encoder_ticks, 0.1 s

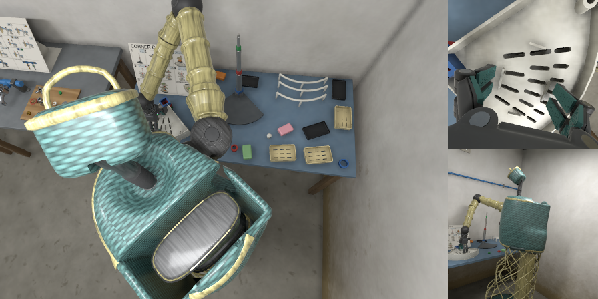R joints 105 36 35 121 74 44 48, 555 -185 63, 0 1 -100, -61 79 0, 103. Torso joints 737. Base. Camera -216 -70 1297, 29 -20 -94, -70 -72 -6
3239,2459,2442,3428,2884,2548,2599,103,737,0,0,2048

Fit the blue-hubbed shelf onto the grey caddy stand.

3235,2455,2441,3425,2885,2550,2600,103,737,0,0,2048
